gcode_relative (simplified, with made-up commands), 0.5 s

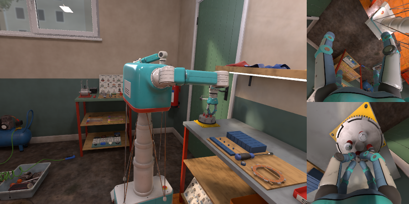R 517 -120 98, 0 0 -100, 100 5 0, 18, tips 0 -16 123, 15 0 123, 0 15 123, -15 0 123. L 299 363 330, 0 0 -100, 0 -100 0, 126, tips 0 73 123, 73 0 123, 0 -73 123, -73 0 123. Base. Camera -366 -1096 482, 36 90 -24, 93 -36 3

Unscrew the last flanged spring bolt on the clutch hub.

T1 G91 G1 X0.0 Y0.2 Z0.3 A-0.2 B0.1 C-59.3 S16.4
T1 M100 (thumb) 0.0 0.9 0.0
